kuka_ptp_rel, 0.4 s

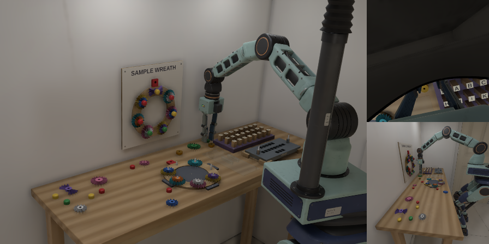R joints -3 60 11 66 -10 54 -7, 663 100 806, 2 2 -100, 36 -93 -1, 31. Torso joints 328. Base. Camera -856 788 1490, 88 -33 -35, -33 -94 5

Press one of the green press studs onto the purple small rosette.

GRIP(0.8)
